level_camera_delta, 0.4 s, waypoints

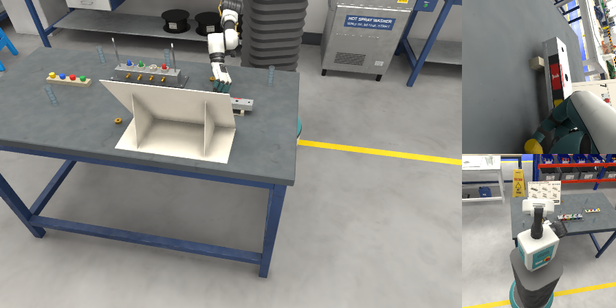R -50 794 1133, -35 90 -27, 61 0 -79, 6, tips 15 32 124, 16 61 125, 6 44 70, -10 40 62, -21 39 56. Base. Camera 1663, 1 71 70, 100 -1 0

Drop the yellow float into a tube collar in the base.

R502479511500500500494t501505499i501496499m500500497r500501498l500501498 B500500500
